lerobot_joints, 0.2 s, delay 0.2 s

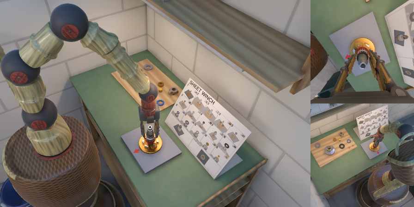R joints 14 3 41 107 -1 28 96, 458 -105 114, 1 -1 -100, 94 -33 1, 47. Torso joints 228. Base. Camera 128 -777 1104, 33 61 -72, 88 -47 0
{"j1.pos": 13.7, "j2.pos": 3.0, "j3.pos": 41.1, "j4.pos": 106.9, "j5.pos": -0.7, "j6.pos": 28.3, "j7.pos": 96.0, "grip.pos": 36, "t1.pos": 228.0, "forward.pos": 0.0, "left.pos": 0.0, "turn_left.pos": 0.0}

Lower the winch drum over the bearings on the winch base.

{"j1.pos": 13.2, "j2.pos": 1.5, "j3.pos": 40.0, "j4.pos": 107.6, "j5.pos": -0.7, "j6.pos": 30.2, "j7.pos": 96.5, "grip.pos": 36, "t1.pos": 228.1, "forward.pos": 0.0, "left.pos": 0.0, "turn_left.pos": 0.0}
